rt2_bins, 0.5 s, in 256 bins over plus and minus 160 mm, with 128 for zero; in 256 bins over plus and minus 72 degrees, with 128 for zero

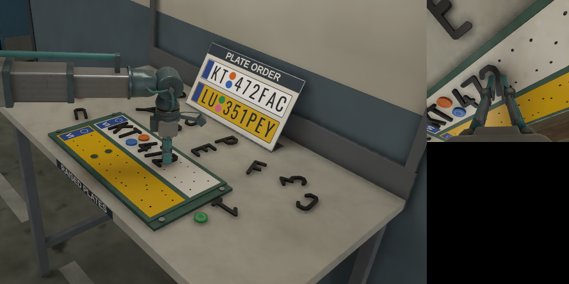R 657 -324 20, 0 0 -100, -56 -83 0, 9. Camera -6 -1157 710, 61 60 -51, 73 -68 7

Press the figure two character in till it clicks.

0 128 128 130 128 128 128 191
